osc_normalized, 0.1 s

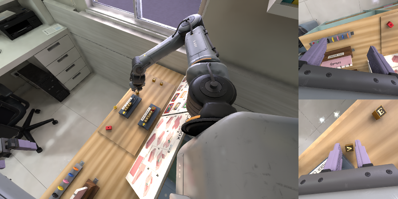R 338 -554 70, 20 -27 -94, -80 -61 0, 32. L 640 -34 330, 0 -6 -100, -74 -67 4, 94. Base. Head -81 60. Camera 170 -66 795, 7 -49 -87, -99 -15 0

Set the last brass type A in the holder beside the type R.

[0.000, 0.000, 0.000, 0.000, 0.000, 0.000, 0.31, 0.000, 0.000, 0.000, 0.000, 0.000, 0.000, -1.00, 0.000, 0.000, 0.000, 0.000, 0.000]
